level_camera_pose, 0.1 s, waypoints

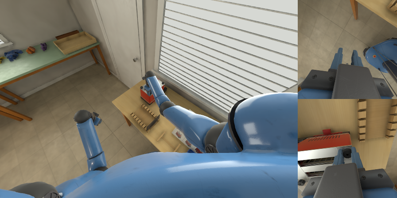R 8 754 577, 0 100 0, -66 0 -75, 24. L -387 713 285, -12 95 27, 90 22 -37, 28. Base. Camera 952, 0 83 56, 100 0 0
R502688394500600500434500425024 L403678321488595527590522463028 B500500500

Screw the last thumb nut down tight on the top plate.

R502688394500600500416500446031 L403678321488596527590521463028
